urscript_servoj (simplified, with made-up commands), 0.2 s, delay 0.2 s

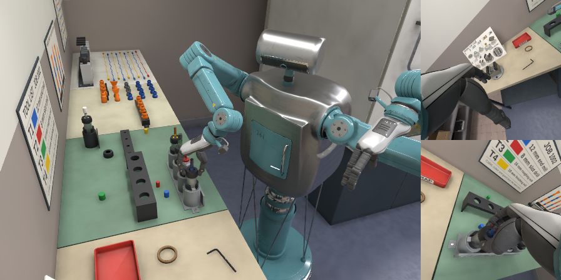R joints 135 -1 -117 95 97 -89 135, 498 -30 987, 0 0 -100, 65 -76 0, 34, tips 16 22 124, 23 71 126, 6 71 125. L joints 36 90 34 120 102 -109 32, 339 411 1181, 0 0 -100, -100 0 0, 96, tips 15 12 123, 21 -106 124, 4 -106 125. Torso joints 234. Base. Camera 980 618 1604, -56 -65 -52, -77 63 4
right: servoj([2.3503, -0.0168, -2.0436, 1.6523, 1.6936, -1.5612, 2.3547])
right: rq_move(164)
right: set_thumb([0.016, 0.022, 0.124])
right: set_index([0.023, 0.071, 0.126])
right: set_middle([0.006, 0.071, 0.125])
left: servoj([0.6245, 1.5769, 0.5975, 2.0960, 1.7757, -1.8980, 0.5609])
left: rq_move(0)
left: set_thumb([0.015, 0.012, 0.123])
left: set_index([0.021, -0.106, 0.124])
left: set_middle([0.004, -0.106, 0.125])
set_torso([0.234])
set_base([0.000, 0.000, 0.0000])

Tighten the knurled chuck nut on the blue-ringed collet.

right: servoj([2.3663, 0.1225, -2.0234, 1.8529, 1.4892, -1.3900, 2.1032])
right: rq_move(153)
right: set_thumb([0.015, 0.019, 0.124])
right: set_index([0.024, 0.074, 0.126])
right: set_middle([0.006, 0.073, 0.126])
left: servoj([0.6242, 1.5793, 0.5972, 2.0970, 1.7776, -1.8961, 0.5627])
set_base([0.000, 0.000, 0.0001])
